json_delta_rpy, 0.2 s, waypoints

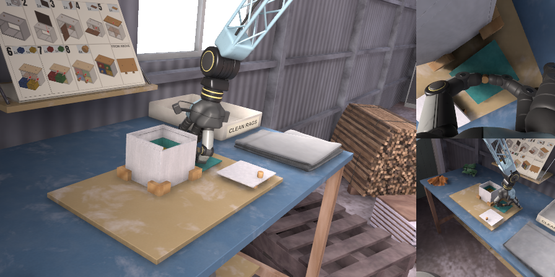R 853 48 825, 7 14 -99, 90 -45 1, 10, tips 0 -19 157, 30 120 160, 0 14 159, -30 121 161. Camera 131 775 1246, 65 -69 -33, -70 -70 10

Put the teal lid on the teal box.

{"arm": {"position": {"x": 0.1, "y": 0.1, "z": 15.0}, "rotation": {"roll": 0.0, "pitch": -0.1, "yaw": 0.0}, "grip": 0.00, "thumb": {"thumb_x": 0.0, "thumb_y": 11.0, "thumb_z": -6.0}, "index": {"index_x": 0.0, "index_y": -8.0, "index_z": 6.0}, "middle": {"middle_x": 0.0, "middle_y": -18.8, "middle_z": -11.4}, "ring": {"ring_x": 0.0, "ring_y": -8.8, "ring_z": 6.7}}}
